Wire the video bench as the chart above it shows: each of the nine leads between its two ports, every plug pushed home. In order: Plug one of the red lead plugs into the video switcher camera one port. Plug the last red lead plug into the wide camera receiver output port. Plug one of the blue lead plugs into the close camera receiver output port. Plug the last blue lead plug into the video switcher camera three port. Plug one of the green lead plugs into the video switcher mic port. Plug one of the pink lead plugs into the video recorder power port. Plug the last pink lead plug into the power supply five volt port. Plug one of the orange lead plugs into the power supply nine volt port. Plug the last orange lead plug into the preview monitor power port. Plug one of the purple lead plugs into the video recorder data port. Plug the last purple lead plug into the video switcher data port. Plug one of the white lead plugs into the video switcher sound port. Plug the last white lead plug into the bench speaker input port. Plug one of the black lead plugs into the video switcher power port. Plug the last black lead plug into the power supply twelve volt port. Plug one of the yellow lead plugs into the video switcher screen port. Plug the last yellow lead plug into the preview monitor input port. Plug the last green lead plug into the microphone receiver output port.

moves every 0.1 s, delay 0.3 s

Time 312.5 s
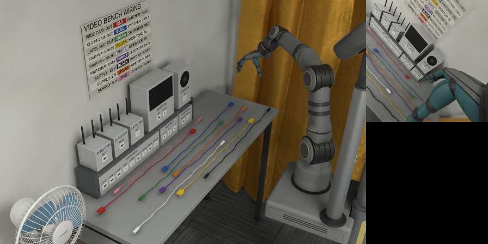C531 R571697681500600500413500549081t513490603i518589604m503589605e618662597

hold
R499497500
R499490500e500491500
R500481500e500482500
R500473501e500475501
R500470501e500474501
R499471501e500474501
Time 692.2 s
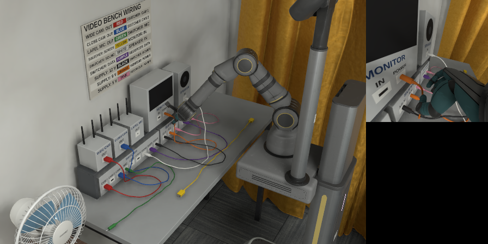C531 R492750674449580532553500585012t515522590i514556592m506537563e558661629

R516484493
R511491495
R506496497
hold
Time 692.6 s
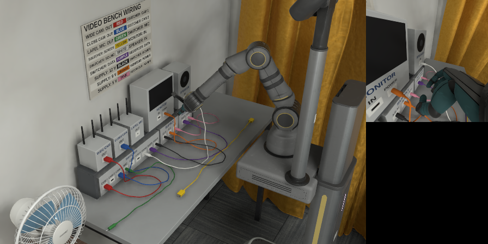C531 R499739672448579533554500584012t515522590i514556592m506537563e569653626

hold
hold
hold
Rt500498504i499503505
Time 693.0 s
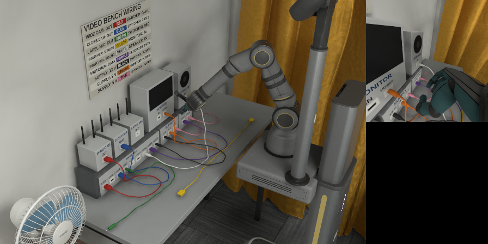C531 R501738670449579534555500584012t515522590i514556592m506537563e572651625

Rt500490511i498513512
Rt501478513i499525512
Rt499474509i500524507
Rt499479502i501518500
Rt498489499
Rt499494499i500503499
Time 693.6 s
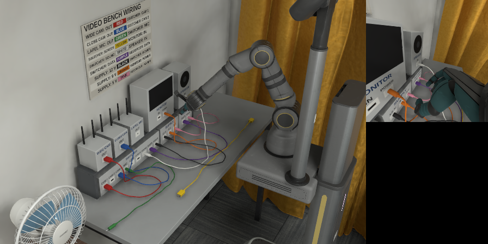C531 R501738670449579534555500584030t515512601i512571604m506537563e572651625

hold
R501499502t500501500i500498500
R503499504500499499500i500498501
R506498508501497498500t500504501i500494501
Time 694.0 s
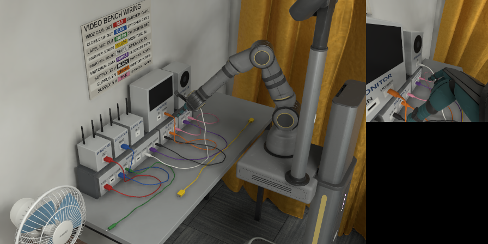C531 R501738670449579534555500584060t513491604i513589604m506537563e572651625

R511496514503493495500t500505501i500494501
R517495521504489493500t500507501i500493501
R523493527505486490500t500510500i500494500
R527493531505484489500t500509500i500492500
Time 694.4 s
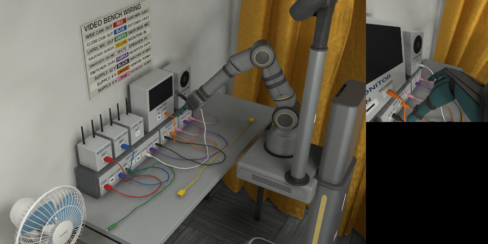C531 R502737671449579533554499584057t513492604i513586605m506537563e573651625

R528493533506484488500t500506499i500489500
R529494533506483488500t499505499i499488500
R528497532506484487500t499509500i499488500
R528501531505484486500t500510500i500495500
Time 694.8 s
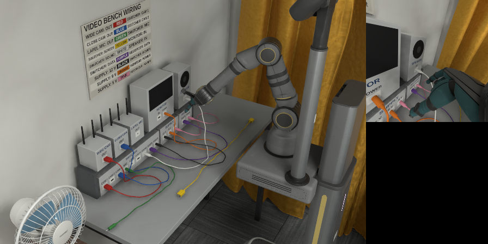C531 R509735680453583530539489591041t513503606i513576605m506537563e579648625

R527507530505485485500t500509500i500495500
R526511528505485485500t500498500
R525515527505485484500t500502499i501492499m500500499
R525517526505485484500t500502500i500499500
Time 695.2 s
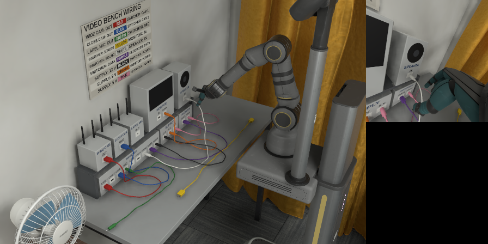C531 R519734691460588527518478596026t513511605i512563606m506537563e586647625

R525518526505486484500t500505500i500501500
R526518526505486484500t500504500i500499500
R526518526506486484500i500501500
R525518526505486484500
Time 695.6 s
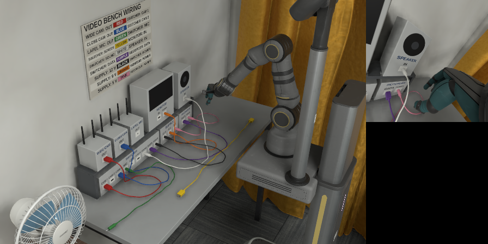C531 R529739700473592527495471596020t513515604i513557605m506537562e586647628

R525518526505486484500
R525518526505485484500
R526518525505485484500
R527518524505485484500
